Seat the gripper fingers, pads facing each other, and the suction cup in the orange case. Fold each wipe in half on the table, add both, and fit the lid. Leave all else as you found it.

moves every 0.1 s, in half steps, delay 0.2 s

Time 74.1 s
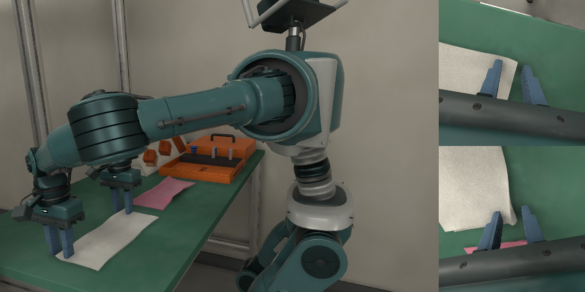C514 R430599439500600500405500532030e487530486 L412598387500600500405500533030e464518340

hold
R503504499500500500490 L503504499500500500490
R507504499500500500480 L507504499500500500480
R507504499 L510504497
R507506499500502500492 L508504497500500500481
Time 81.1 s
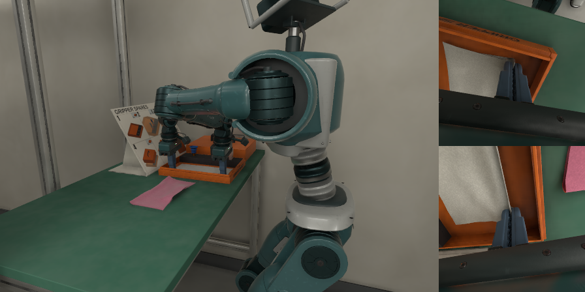C514 R453597528504599512470513405003e512518557 L503595510503599512469512406002e467519441

L503500497
R499498493 L500498496
R500492496 L499492497
R500490496 L499490497
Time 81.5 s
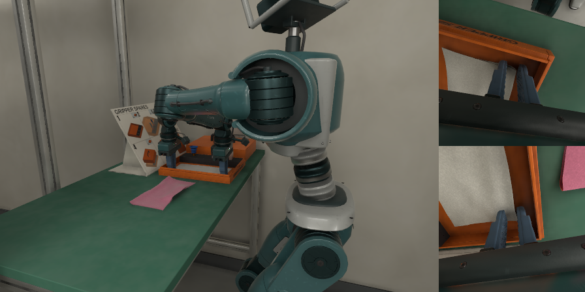C514 R452597527504599512469512406017e512518557 L504595510504599512469512406017e467519441

R499494497
L500498500
hold
hold
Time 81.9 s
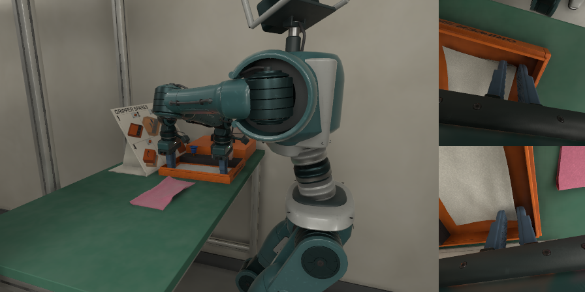C514 R452595527504599512469512406017e512518557 L504594509504599511469512406017e467518441

R503464508 L503466508
R505432515500502500513 L502434512500504500513
R500430517498512499500 L491432494497514501500
R496450511498522499500 L475450471497524501500
R489476506498530499500 L462474450498530499500
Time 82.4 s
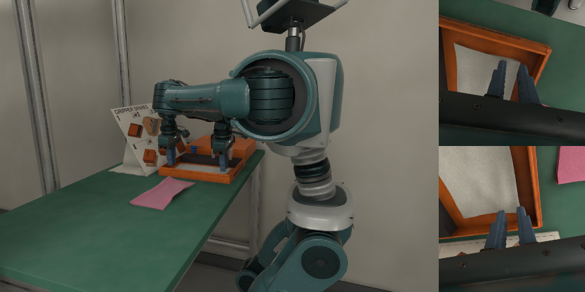C514 R452588528503599511468512406019e513514558 L504587511504599511468512406023e467514441

R487494501497536501500 L457494440498534499500
R488502497497538501500 L452502438497538501500
R491504494497538501500 L449504439497538503500
R494504493497536501500 L446504440497538501500
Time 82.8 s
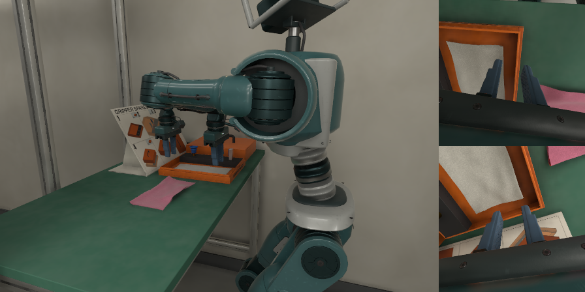C514 R450581530505599509449510415030e513512558 L497580501505599509449511415030e459510432

R495504491497536501500 L445504444497536501500
R497504490499538502500e495500496 L444504445497536501500
R498504488499538502500e496496499 L444504445497538501500
R501504487499536502500 L442506447499538504500e482496441
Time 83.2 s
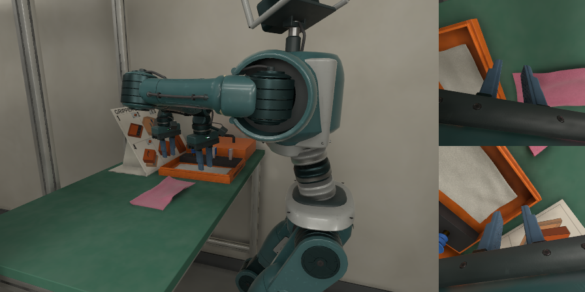C514 R449582528506600505427508432030e512514557 L486581488506600506427508432030e452509418

R501504486497536501500 L440504450499536504500
R500500483497536503500 L437502453499536502500
R504506480499536502500 L439506454497538501500
R504504478499538502500 L437504458499538504500
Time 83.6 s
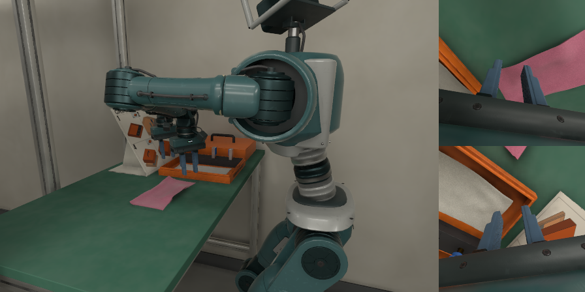C514 R449583526506600503412507452030e512513557 L474581478505600503412506452030e448508406

R505504476499538502500 L436504460499536504500
R506504474499536502500 L436504461499536502500
R506504470499536502500 L435504463499538502500
R506504468499536502500 L435504468501538503500
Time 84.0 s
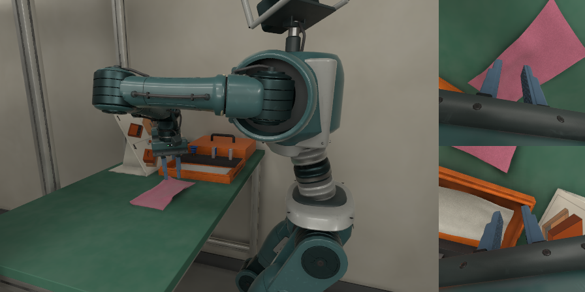C514 R449584521504600501402504482030e511514557 L459582467504600501402504482030e447508395

R507502466499538502500 L435502470501538503500
R506502464501538503500 L436504472501538503500
R505504461501536503500 L437504475501536503500
R504504463499532502500 L444504478501532503500
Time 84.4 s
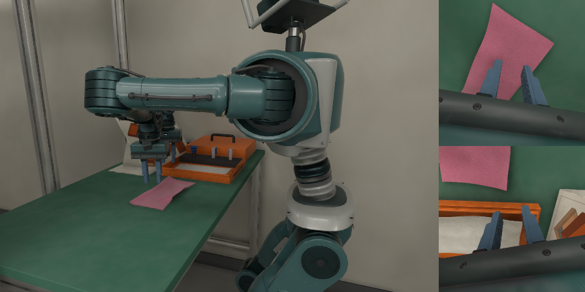C514 R451584514502600500401502510030e511515556 L445583460502600500401502510030e447509387

R504502469499526502500 L455502484499526502500
R502502484500516500500 L475502492499516502500
L492500499
R500500500
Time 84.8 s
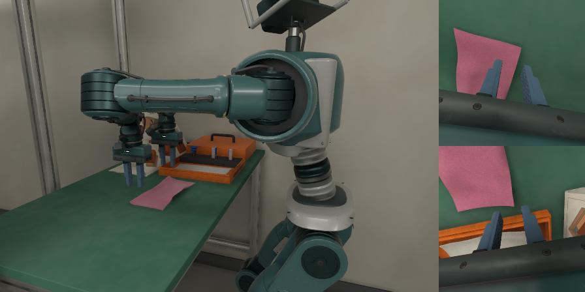C514 R452585506500600500406500533030e508516554 L433584455501600500406501533030e447510384

hold
R498504499 L500504500
R497526497500498500500 L500526500
R496548494 L500548500499496502500
R494556493501498503500 L499556502
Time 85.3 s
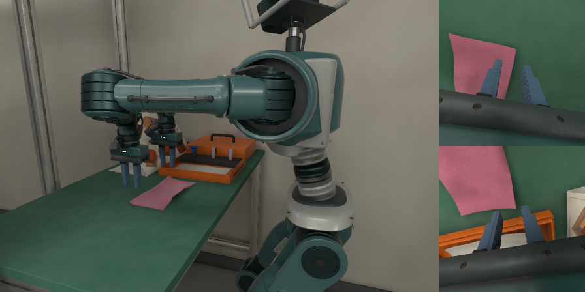C514 R451585506500600500407500536030e508516553 L432584455500600500407500536030e447510384

R497552497e493518491 L499552502e502520512
R500538500500500500500 L500538500
R500524500 L500524500
R500512500 L500512500
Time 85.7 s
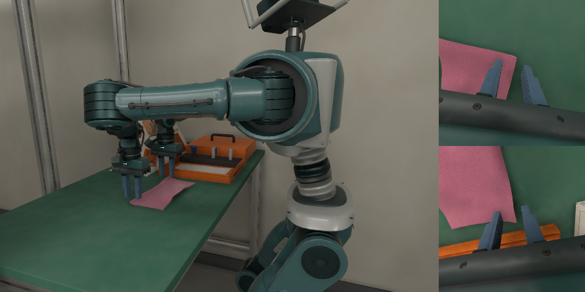C514 R451596504500600500406499534030e506521551 L431595455500600500406500534030e447515386

R500504500
hold
hold
R503504497500500500490 L504506500500500500490
R508504497500500500480 L508506497500500500480
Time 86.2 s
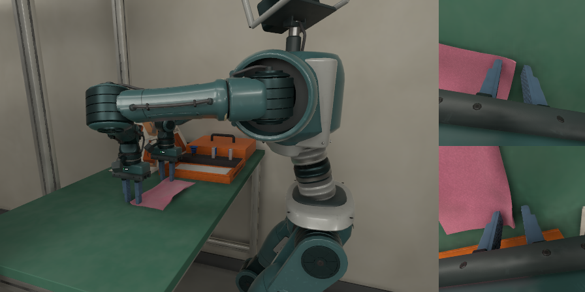C514 R451599504500600500406500534030e506522551 L431598455499600500406499534030e447516387

R510504497 L510506496
R507504499500500500482 L508506497502500501480
R507504499 L505506498
R510504497 L508506497
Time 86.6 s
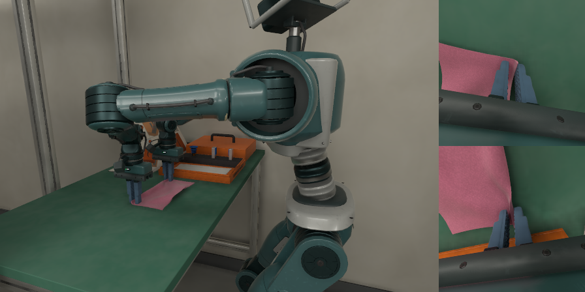C514 R452599504500600500406500534006e506522551 L433598454500600500406500535007e447516386

R510504497 L510506496
R507504499
R505502498 L506502496
R504496500 L505498498
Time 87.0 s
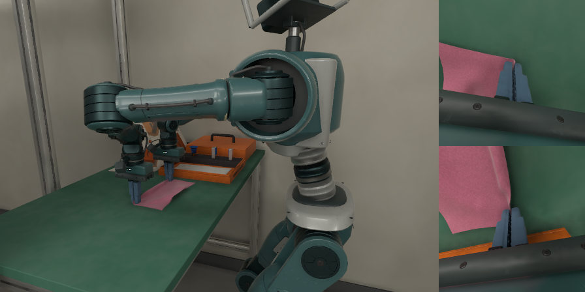C514 R453599503499600500406499534002e507522552 L434598454499600500406499535002e447516385

R504482500 L503484499
R502470501 L500470500
R500476500 L500476500
hold
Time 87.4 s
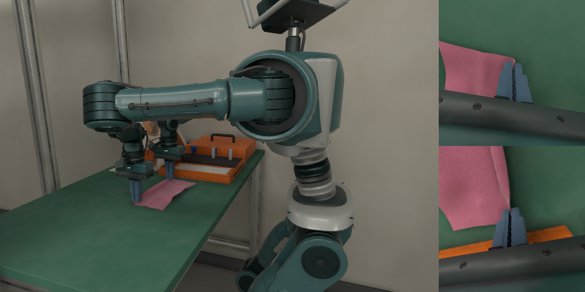C514 R454597503500600500406500534002e507522552 L434595454499600500406499534002e447515385

hold
hold
R509472499500494500500 L519472497500494500500
R519442501500488500500 L538442491500488500500
R525420501499484502500 L552420488500486500500
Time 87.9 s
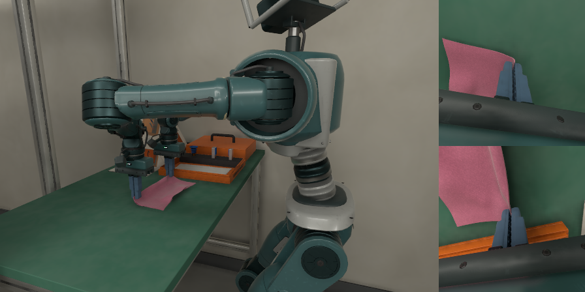C514 R454594503500600500406500534002e507520552 L434593454499600500406499534002e447514384

R528416500500484500500e518452520 L556414490498484499500
R528412500501482498500 L559412491498482499500
R526418504501478498500 L562418495499480497500e507450494
R517436517500472496500 L564436508500474496500
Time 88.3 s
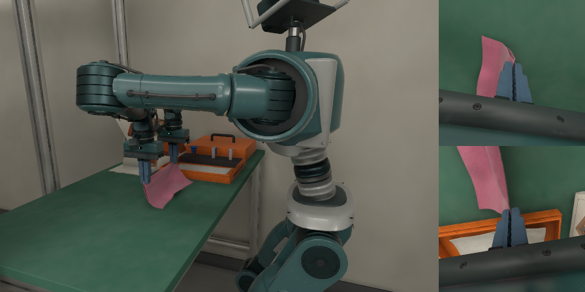C514 R459579503499600500403499524002e511513556 L445578452499600500403499525002e447506379

R507458531500468494500 L566458524499468493500
R502476539499466491500 L566476535497464490500
R496484542499466491500 L563484542499464491500
R496492543502466490500 L559490547500466489500
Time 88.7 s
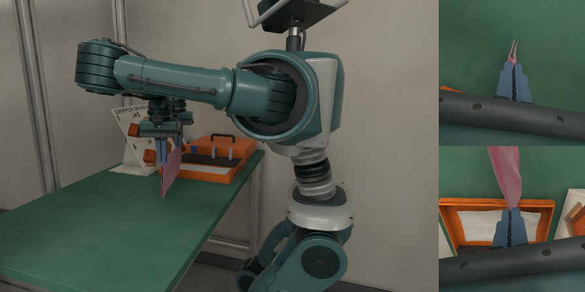C514 R462565506502600500400502505002e515506559 L459564454502600500400502506002e448497380

R492494546504466489500 L556494555501466486500
R492498548506466485500 L552498559504466484500
R492500548504466484500 L550500563504466484500
R492500546506466485500 L551500566504466484500
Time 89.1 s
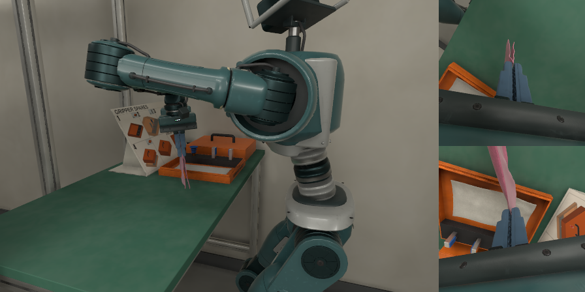C514 R462563515509600501402509482002e516505560 L470561462509600501402509483002e448497391

R492500546508468486500 L549500567506468485500e506506550
R491500544510468487500 L548500569509468484500e507506546
R492500542510466487500 L547500571509468484500
R494500541511466487500e489486489 L547500572510466487500
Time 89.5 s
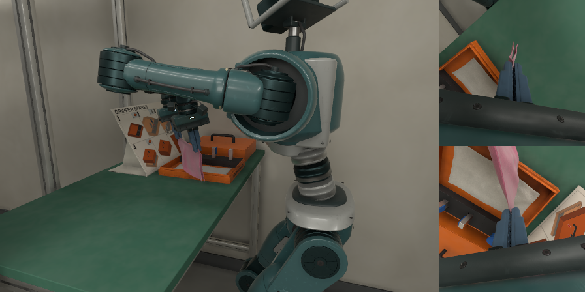C514 R460562526521597509413523457002e514505558 L483561478520598509412522457002e449498403

R495500539511468487500 L547500572510466487500
R496498537511468489500e491482490 L546500574511468487500
R497500535513466490500e495478491 L544500578511468487500
R499500534514466491500e498482495 L544500578513468488500
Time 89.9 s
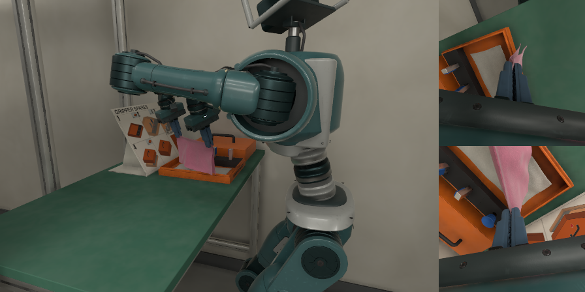C514 R459562535527594522429535439002e511503556 L492561494526594521429534439002e451500413

R499500534514466491500e499490497 L542500579515468489500
R500498532514468493500e504492501 L539502580515468489500
R503500531514468493500e504490501 L539502580514468491500
R503502529516466493500 L538502582514468491500
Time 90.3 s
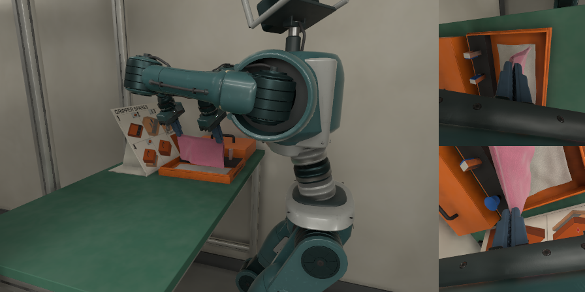C514 R459562543528588537449547428002e510500555 L501560511527589537448545427002e455501424

R504508527515468495500 L537506581516468493500
R504526523512476498500 L530528566513476494500
R502546516504484500500 L520548540505486498500
R495560496494492504500 L508558507496494500500
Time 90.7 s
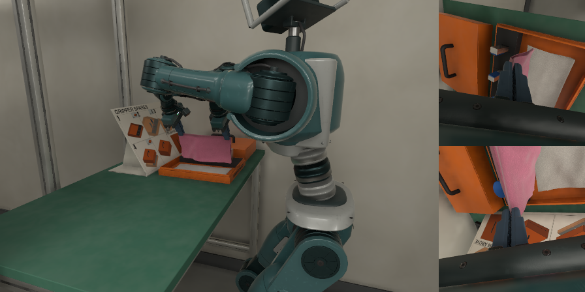C514 R460563549523582553470557423002e512498556 L509561529521583552470556423002e463501436

R489562474484498509500 L498560478485500505500
R482556458476498512500 L493558458477502508500
R480552449471498512500 L490554451471502508500
R480550447470500512500 L489552446469502507500
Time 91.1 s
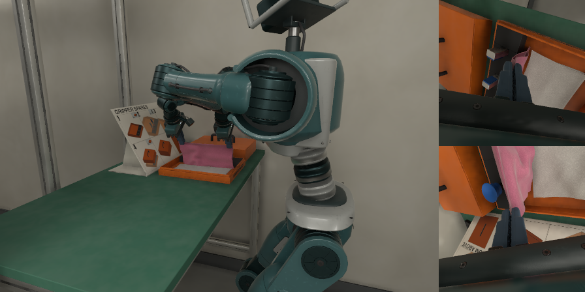C514 R460574549518584551475554420002e512504557 L510573532516585551475553419002e467505441

R478550446469500513500 L487550445468502509500
R477550445469500513500 L485552445468502509500e504522506
R478548448469500513500 L487550447470502510500e499536502
R480542453471500512500 L491544453474502507500e500540500
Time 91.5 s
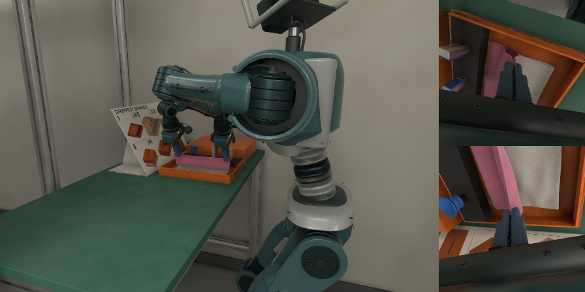C514 R457585538512594533473535410002e512510557 L507584521510594532472533410002e468506442

R483532461477502510500 L492536460478502506500e502534501
R490518477486502507500 L499522476486502503500e502524501
hold
hold
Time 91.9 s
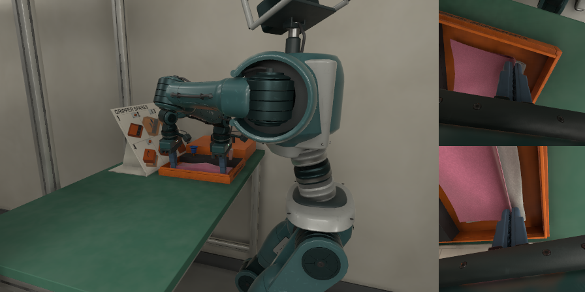C514 R454594528506599514471515405002e512517557 L503593512504599513471514405002e468514442

hold
R494498498
R494498498497502501515 L503502497498502499515
hold
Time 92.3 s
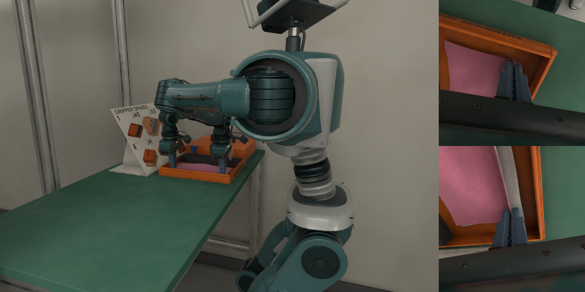C514 R453595527505599512471513405002e513517557 L503594511503599511471512405002e468514442

R498500495499500502500 L500502496
L498500495
R500498496 L497496497
R500492496 L496492499
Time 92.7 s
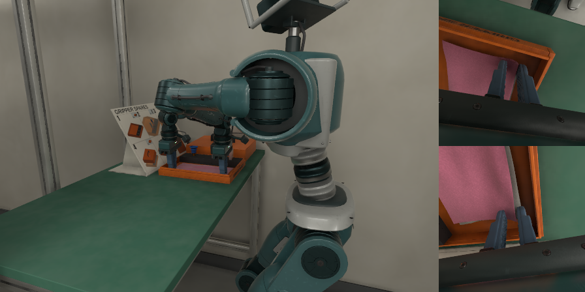C514 R453595527504599511471512405017e512517557 L504594510504599510470511405017e468515443

R500490496 L499490497
R499492497
hold
hold
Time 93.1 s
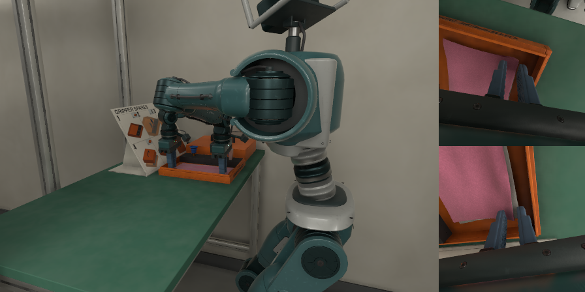C514 R452594526504599511470512405017e512517557 L503592510504599510470511405017e467514442

hold
R502482501500514500500 L496466499504492495500
R502466501498530499500 L492434493506482490523
R503460503497536501500 L476426473508476486500
R508462507498536499527 L458434455511474483500
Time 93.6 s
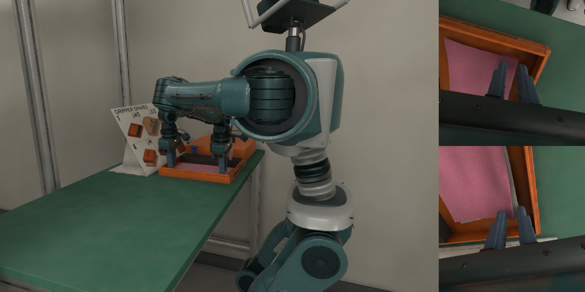C514 R453592526504599511466512407017e512516557 L503590510505599512473513405017e466512441

R508466512500536500500 L443448443513474484500
R511470515500538500500 L435460435512476485500
R515476521500538500500 L434466433510476487500
R517478526499538502500 L432466432510476487500
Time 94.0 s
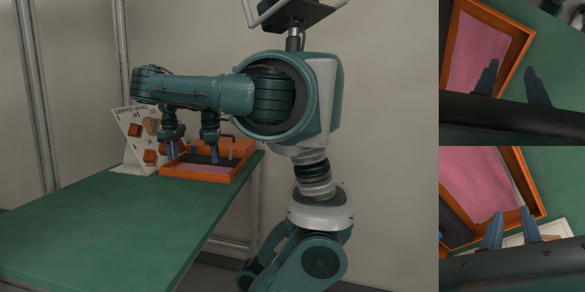C514 R454584528506599509442511419031e515513559 L495575501513597522493523403040e455506424

R520484530499536502500 L432466432511476487500
R523486535500536500500 L432466432511476487500
R523488535498536499500 L437468436510478487500
R524490537499538502500 L441470442509480488500
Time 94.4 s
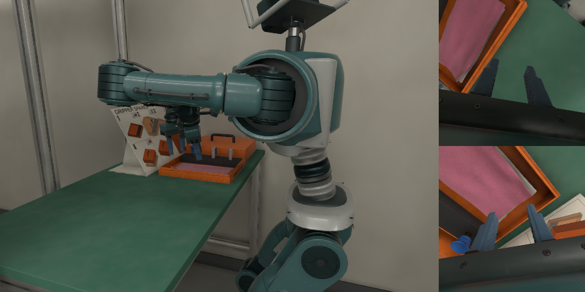C514 R457579533507600506421509439044e520511563 L480567486517593533513531406040e447505398

R524490537499536502500 L458480460506486491500
R524490537500536500500e533490515 L477490478504492495500
R524490537500536500500e533490513 L491496490
R524490537499536502500e535492514 L497500497
